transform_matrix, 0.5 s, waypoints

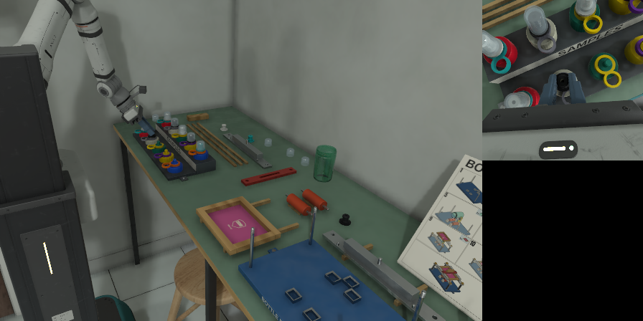R 354 -422 63, -20 -56 -81, -94 34 0, 18. Base. Camera -986 -26 631, 76 -46 -45, -50 -86 3
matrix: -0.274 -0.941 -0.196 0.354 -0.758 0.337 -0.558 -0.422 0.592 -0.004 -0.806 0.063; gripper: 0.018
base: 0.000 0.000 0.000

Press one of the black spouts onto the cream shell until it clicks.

matrix: -0.276 -0.941 -0.194 0.354 -0.769 0.337 -0.543 -0.424 0.577 0.000 -0.817 0.062; gripper: 0.031
